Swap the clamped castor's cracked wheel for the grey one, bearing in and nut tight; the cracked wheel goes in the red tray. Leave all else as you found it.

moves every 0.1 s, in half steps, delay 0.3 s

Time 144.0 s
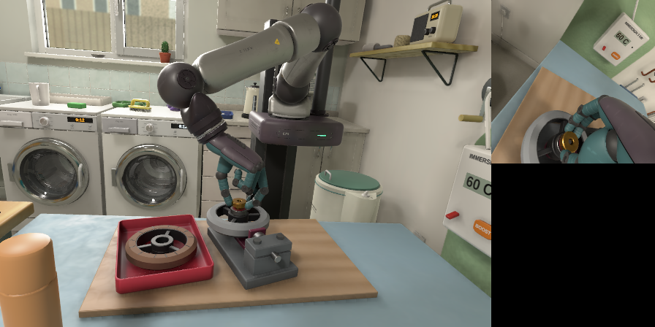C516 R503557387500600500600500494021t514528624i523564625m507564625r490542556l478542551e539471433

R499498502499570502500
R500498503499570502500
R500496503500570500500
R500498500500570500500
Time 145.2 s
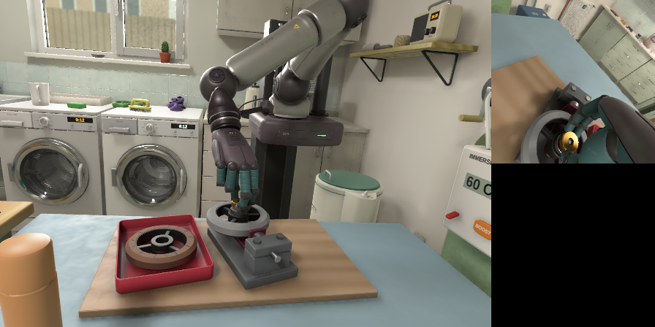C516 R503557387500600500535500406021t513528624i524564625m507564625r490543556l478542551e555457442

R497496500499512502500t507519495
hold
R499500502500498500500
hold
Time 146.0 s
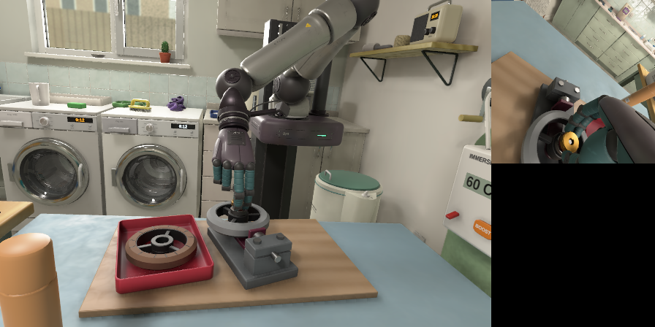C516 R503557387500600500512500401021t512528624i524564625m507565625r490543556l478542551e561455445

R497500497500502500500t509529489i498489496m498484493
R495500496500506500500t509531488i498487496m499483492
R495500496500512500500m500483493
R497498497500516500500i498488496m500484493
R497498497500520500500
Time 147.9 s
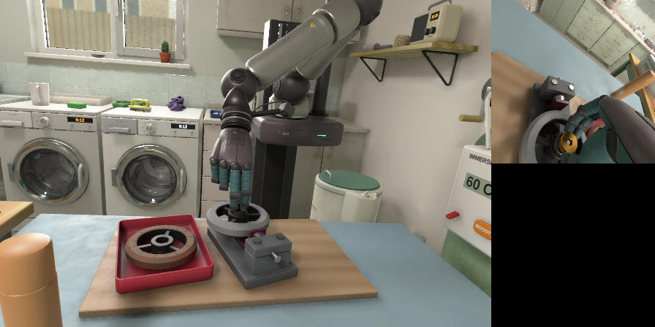C516 R502557387500600500500500400024t512525625i524564625m506564625r490543556l478542551e563455446

R499434504500496500500t502492500r500499507l500499503
R498412509500490500500t501499500l501498503
R497400519500484500500t501501500r500500504l501499503e499450544
R494402534500480500500t500501500r500500502e495450546
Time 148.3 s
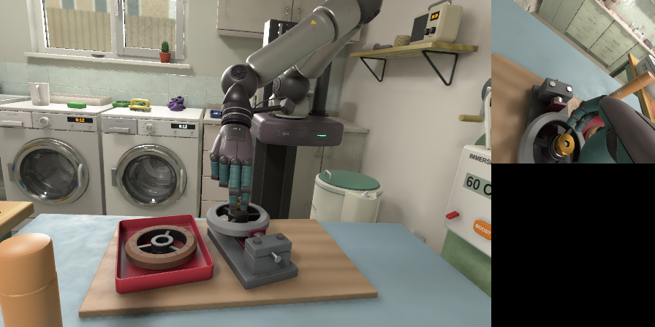C516 R503554387500600500500500400054t514511624i524580625m506580625r490541559l478541554e564453447

R491418550500480500500l500500502
R489440559500482500500r500500501
R490464557500486500500
R492482546
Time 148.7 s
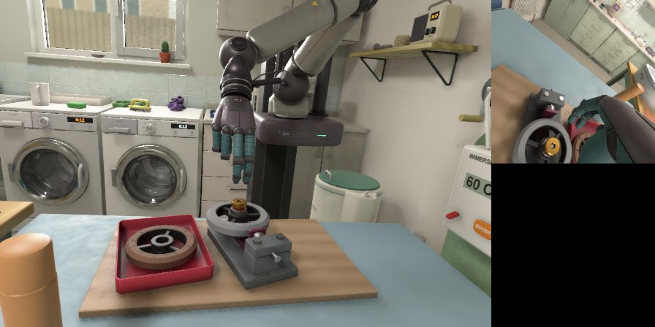C516 R502540389500600500507500400058t515510624i524582625m506583625r490540565l479539558e564445454

R495492530
hold
hold
hold
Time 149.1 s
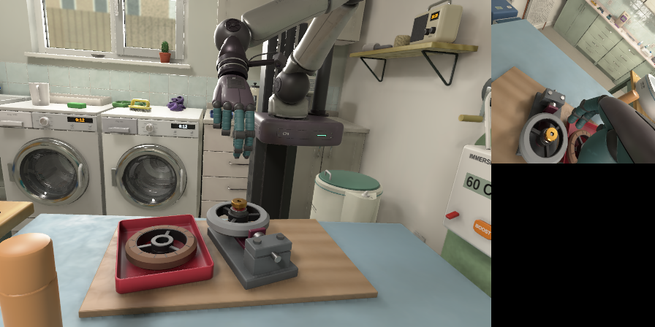C516 R501532397500600500515500401057t515510624i524582625m506583625r490540566l478539559e562439460

hold
hold
hold
hold
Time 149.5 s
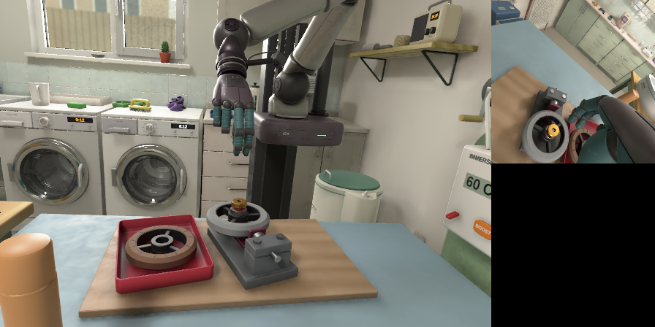C516 R501532399500600500516500401057t515510624i524582625m506583625r490540566l478539559e562438460

hold
hold
hold
hold
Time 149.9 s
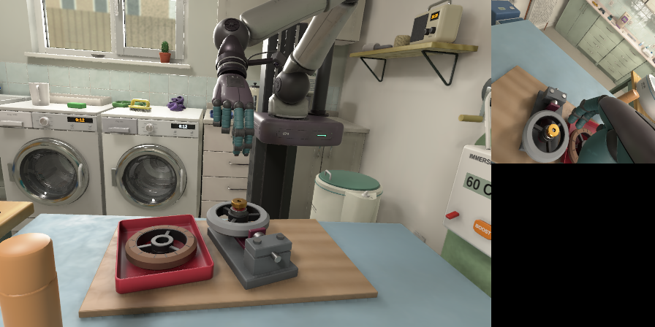C516 R501532399500600500516500401057t515510624i524582625m506583625r490540566l478539559e562438460

hold
hold
hold
hold
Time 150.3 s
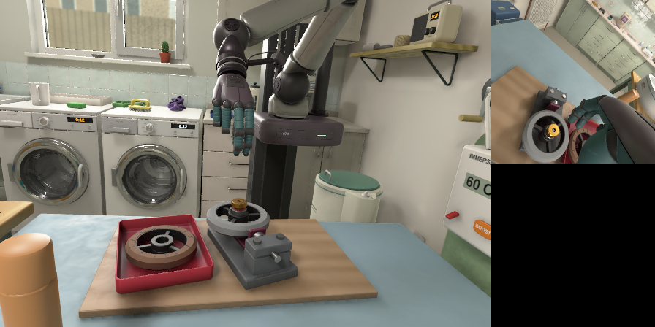C516 R501532399500600500516500401057t515510624i524582625m506583625r490540566l478539559e562438460

done
